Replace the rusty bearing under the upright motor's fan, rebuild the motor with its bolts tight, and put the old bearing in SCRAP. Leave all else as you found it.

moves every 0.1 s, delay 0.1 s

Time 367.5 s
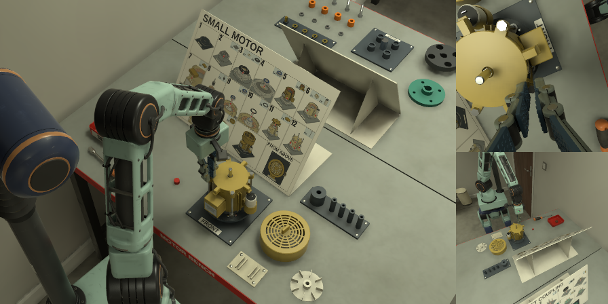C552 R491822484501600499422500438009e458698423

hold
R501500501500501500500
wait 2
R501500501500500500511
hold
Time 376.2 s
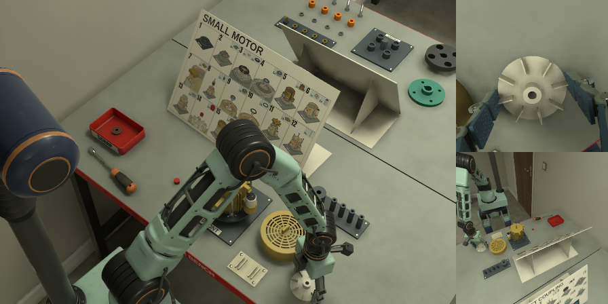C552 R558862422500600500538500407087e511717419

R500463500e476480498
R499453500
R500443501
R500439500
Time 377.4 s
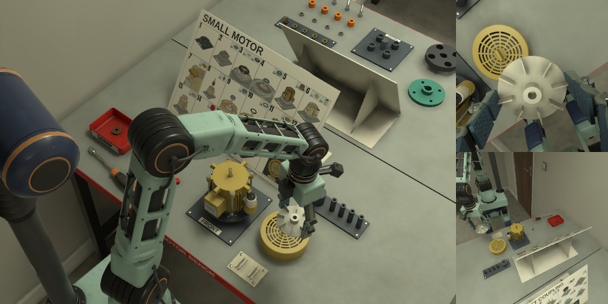C552 R541804443501600499551499414087e472693404

R460499549501490500500
R460500550501490500500
R459501550501490501500
R460502549500490501500
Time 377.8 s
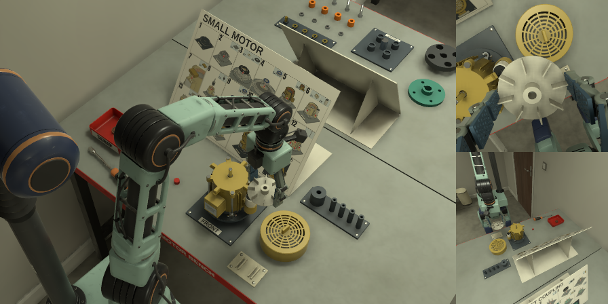C552 R523804465501600500563499422087e468693408

R461506548500490500500
R462512546501489500500e492508524
R471519535501490501500
R483522521501492501500
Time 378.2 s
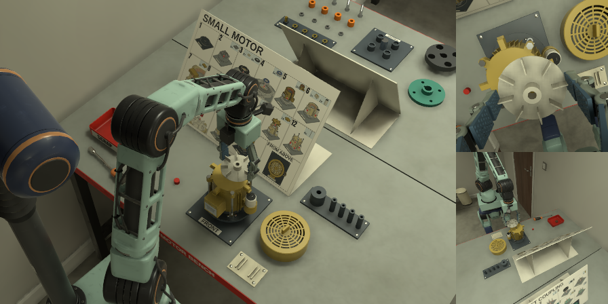C552 R507809483501600499574499433087e466696418

R494515509
R498506502
hold
hold
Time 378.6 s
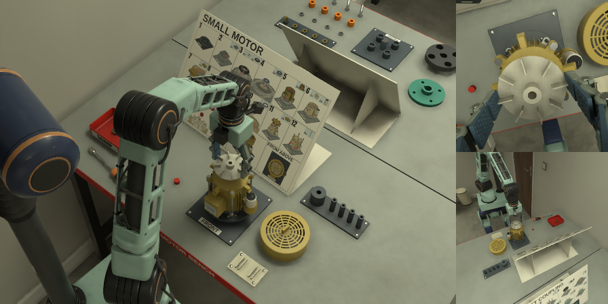C552 R506813486500600500576500436087e466698420

R501501500500499500500
R502503500
R501507500
R500511500
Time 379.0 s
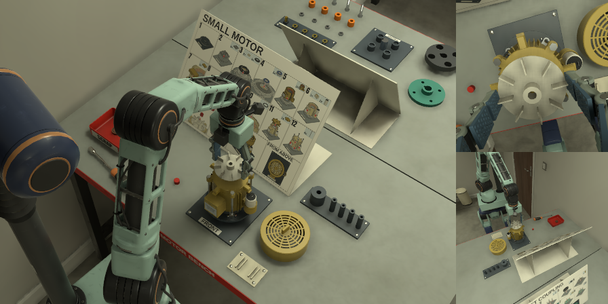C552 R506814486500600500577500436087e466698420

R500508500
hold
hold
hold
R500507500
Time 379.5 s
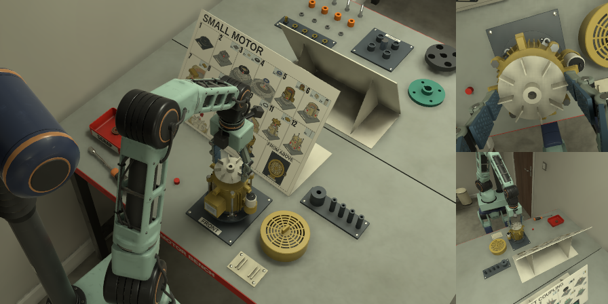C552 R506817486500600500577500436087e467698422

R500514500
R500516500
R500513500
R500512500
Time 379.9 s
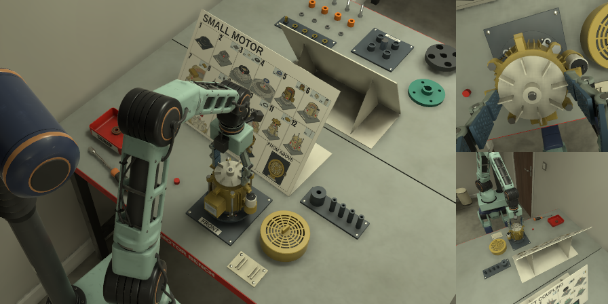C552 R506821486500600500577500436087e468700424

R500515499
R500516499
hold
hold
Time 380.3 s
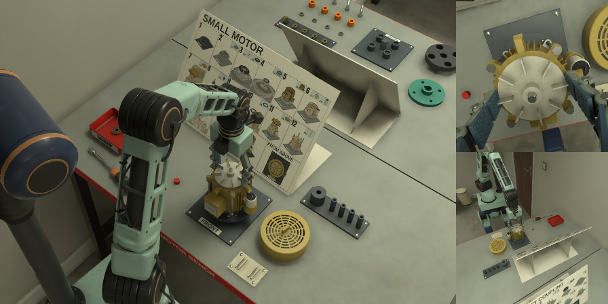C552 R506822486501600501577500436087e468700425

R500506500
R500499500
R500498500
hold
hold
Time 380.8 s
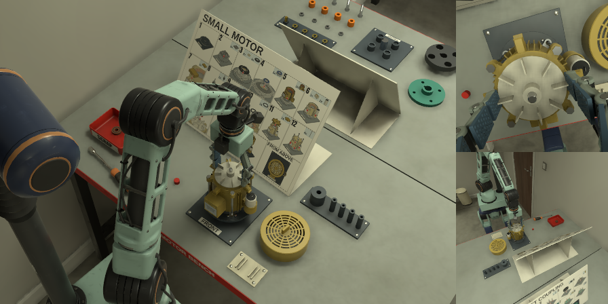C552 R506822486500600500577500436087e468700424

hold
R500500500500500500517
hold
hold
hold
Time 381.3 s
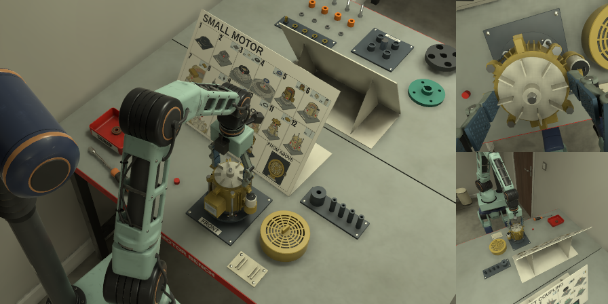C552 R506822486500600500577500436099e468700424

R499499500
R500493499
R500485499
R500478500
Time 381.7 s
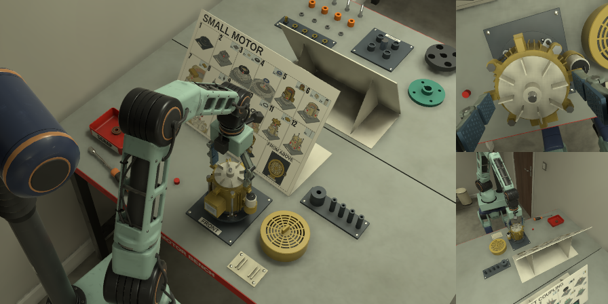C552 R506821486500600500577500436104e468699424

R497474502500502500460
R484470509500517500460
R468470518499532500460
R453480526499538500460
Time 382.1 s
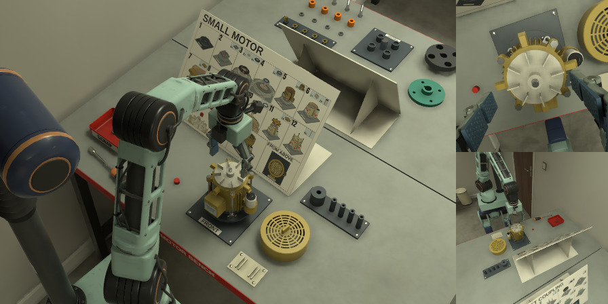C552 R503810487500600501570500429093e465697419

R446493530500537500460
R444505531500536500468
R446514529500533500500
R455531524500528500500e477514526
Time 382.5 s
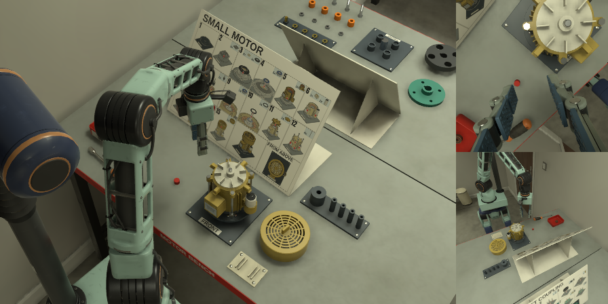C552 R482805499501600500523500403037e456698422

R466545519501521501500e480518529
R480557512501513501500
R491562505501506501500
R497564501501502500500
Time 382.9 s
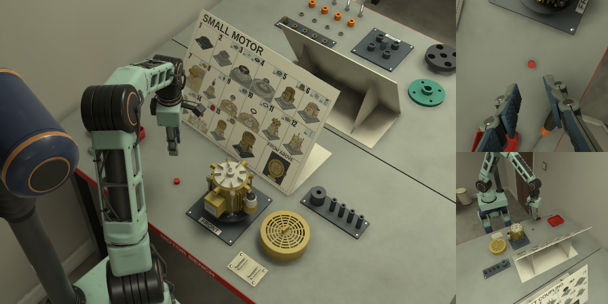C552 R466823507501600499491499400034e448705435

R500562500501501500500
R502552499
R502541499
R501522500
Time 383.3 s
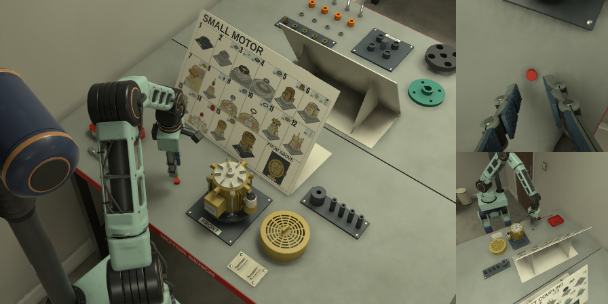C552 R465851508501600499489499401034e448718449

R500507500
hold
hold
R501506500
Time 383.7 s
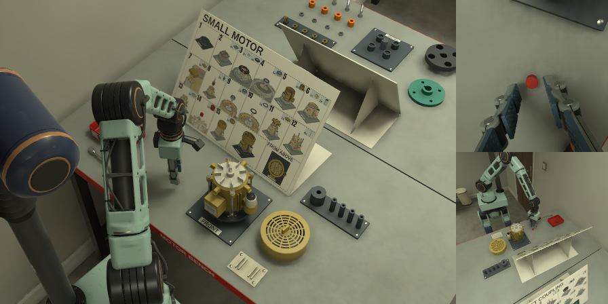C552 R465854508501600500489500401034e448719450

R501512500
R501516501
R500516501
R500511500
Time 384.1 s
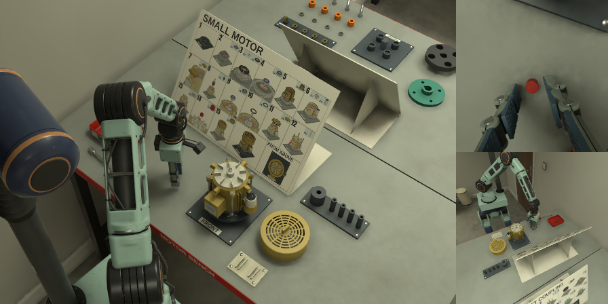C552 R466860508501600500489500401034e449723453

hold
hold
R500499500500500500466
hold
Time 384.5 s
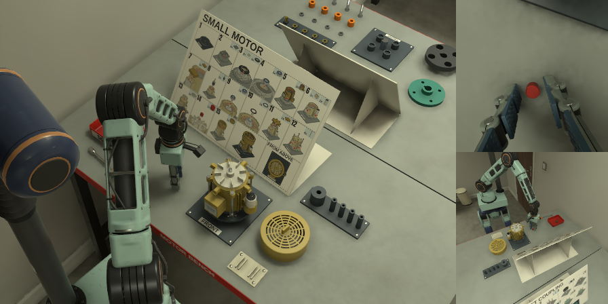C552 R466862508501600500489500401034e449723453

R500500500
hold
hold
hold
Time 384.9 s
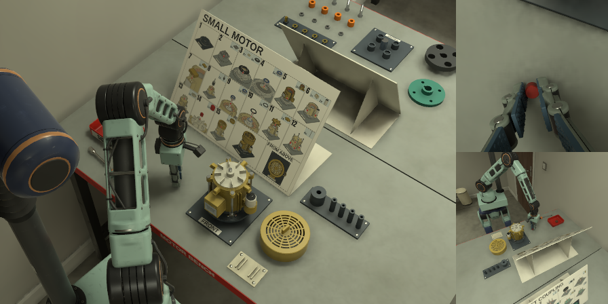C552 R466861508501600500489500401017e449723453

hold
hold
R500490500
R500478500
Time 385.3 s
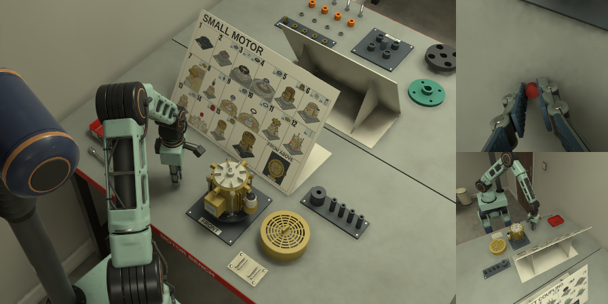C552 R466861508501600500489500401017e449723453

R500462500
R500450500
R500440500
R500436499
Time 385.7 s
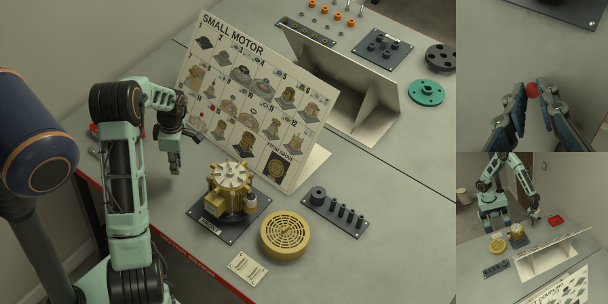C552 R466843508501600501489501401017e448715446

R504435498
R510436495
R523443488
R536454481
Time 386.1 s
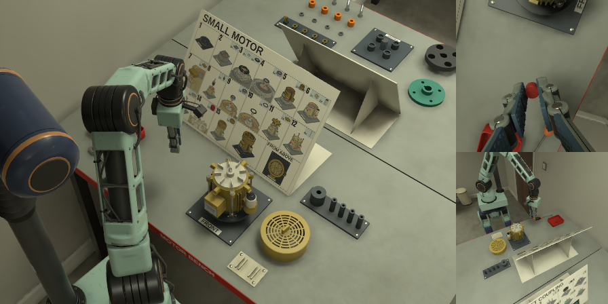C552 R470813505501600501489501401017e450701429

R548469474
R554486470
R557499469
R556507470
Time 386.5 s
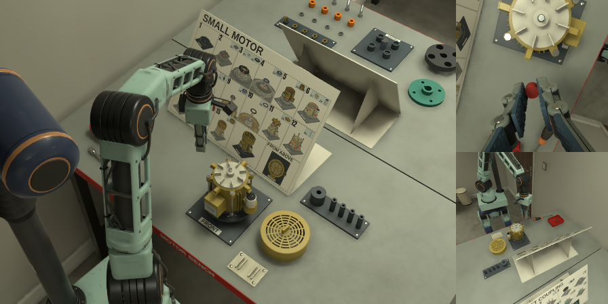C552 R493805493500600500489500401017e458697420

R542516477
R528521485
R512515493
R503505498
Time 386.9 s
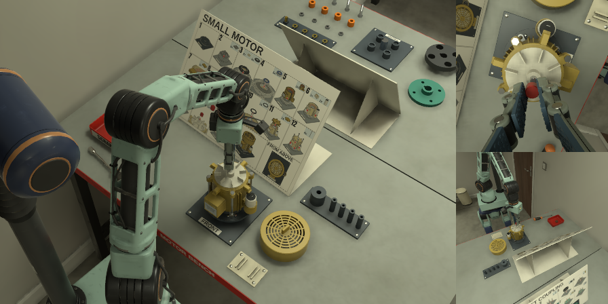C552 R506811486500600500489500401017e462697421

hold
hold
R500501500
R499504500
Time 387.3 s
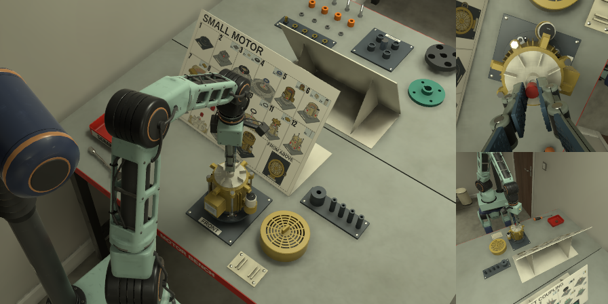C552 R506811486501600500489500401017e462698422

R499508500500500501500
R500510500
hold
R500503500
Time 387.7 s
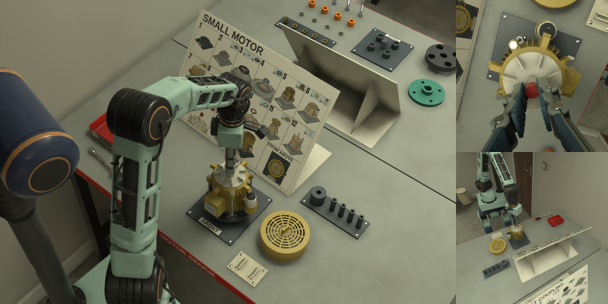C552 R506814485500600500489500401017e463698423

hold
hold
R500504500
R500507500
R500508500
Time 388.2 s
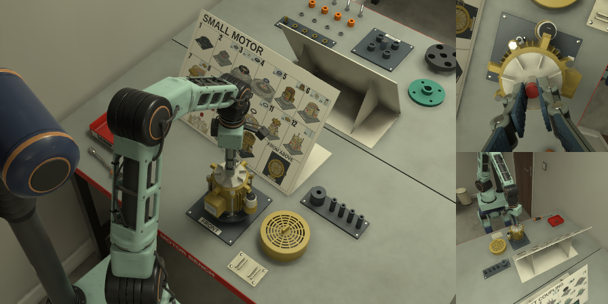C552 R506815486500600500489500401017e463699423

R500508501
R499509500
hold
R499509500
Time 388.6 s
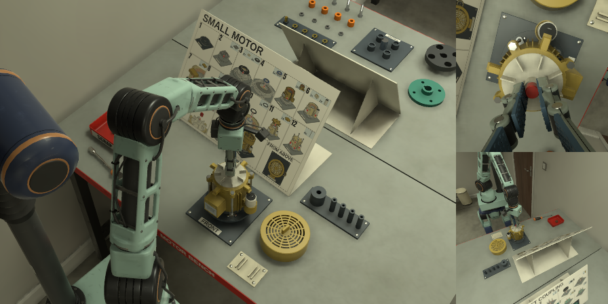C552 R506816486500600500489500401017e463699424

hold
R499508500
R499503500
R499499500
R500498500
hold
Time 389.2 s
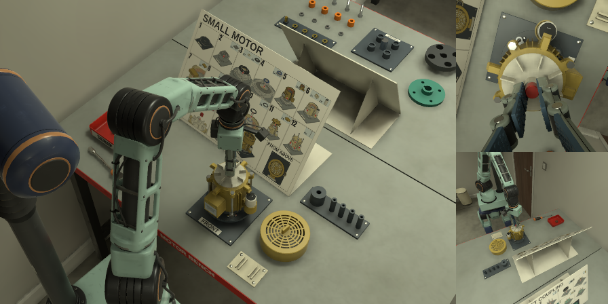C552 R506816486500600500489500401017e463699424

hold
R499499501
R499500501500500500517
hold
hold
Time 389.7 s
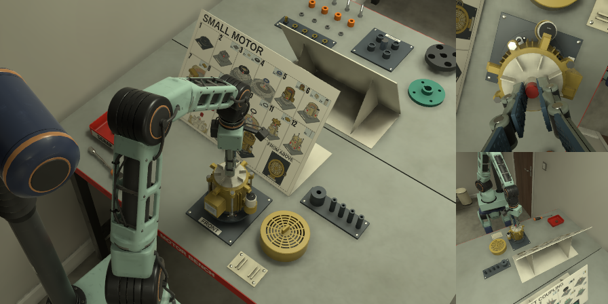C552 R506816486500600499489500401020e463699424

hold
R501498499
R500488499
R503478498501497500494
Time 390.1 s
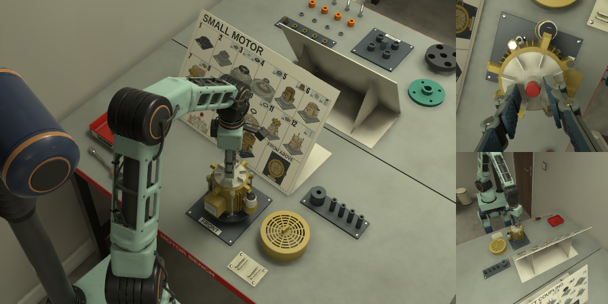C552 R506816486500600499489500401034e463699424

R517474488500486500500
R533476476500475500500
R544485468500471500500
R547494465499471500500
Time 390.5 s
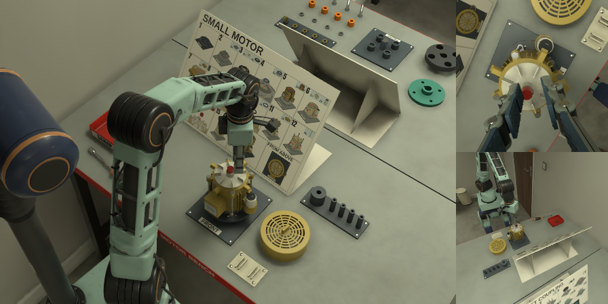C552 R513806480501600500509500400028e465696417

R549504464499471500500
R549514465499473500500
R543529470500477500500
R533543476500482499500
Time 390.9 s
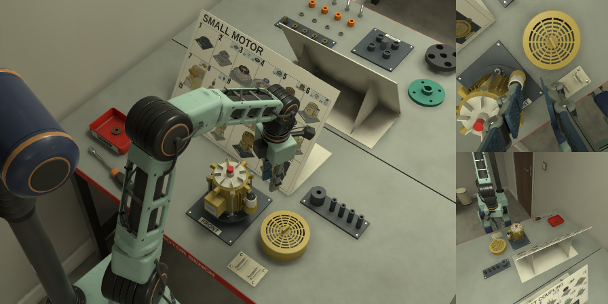C552 R534807465500600500548500413028e474696414

R520553486500489499500e522516521
R510558493500494499500
R503550498
R500538499
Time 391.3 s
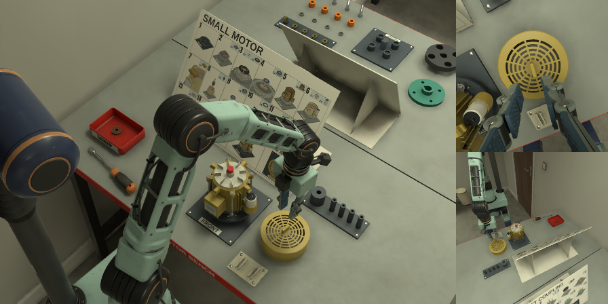C552 R544828458500600500564500423028e485703422

R499520500500500499500
hold
hold
R500500500
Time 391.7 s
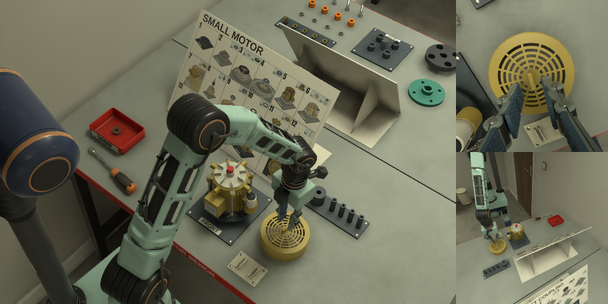C552 R545839457500600499565499424028e489707426

R500502500
R500512501
R500522501500499500500
R500524501
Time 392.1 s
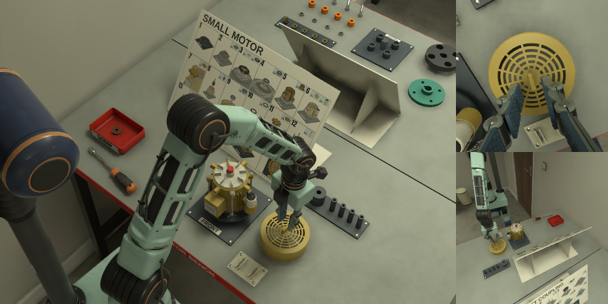C552 R544841458501600500564499424028e489708427

R500519500
R500510500
hold
hold
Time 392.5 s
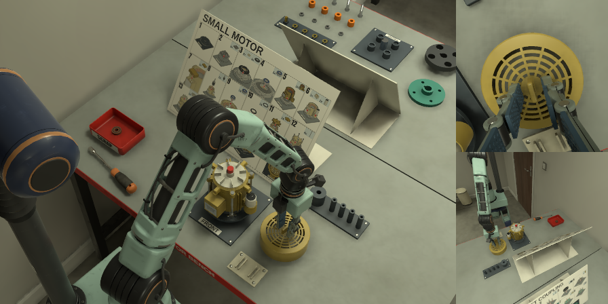C552 R545849458500600499565499424028e493712430

R499500500500500500472
hold
hold
hold
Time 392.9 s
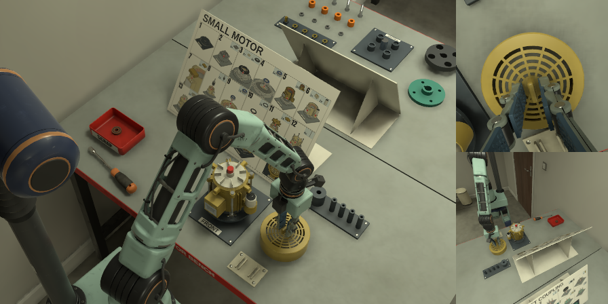C552 R544849458500600499565499424009e493712430

hold
hold
hold
hold
